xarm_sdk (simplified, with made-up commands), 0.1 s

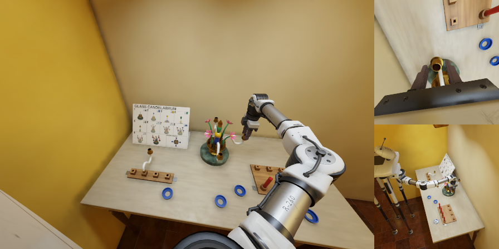R 886 -87 982, -1 0 -100, -97 -26 1, 42. Base. Camera 251 32 1485, 73 29 -62, 37 -93 0
arm.set_servo_cartesian([886.1, -86.7, 981.7, 179.6, 0.1, -74.9])
arm.set_gripper_position(328)
base.move(0.0, 0.0, 0.0)

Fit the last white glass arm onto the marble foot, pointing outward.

arm.set_servo_cartesian([882.9, -74.2, 1017.3, 180.3, 0.2, -72.6])
base.move(0.1, -0.1, 0.0)
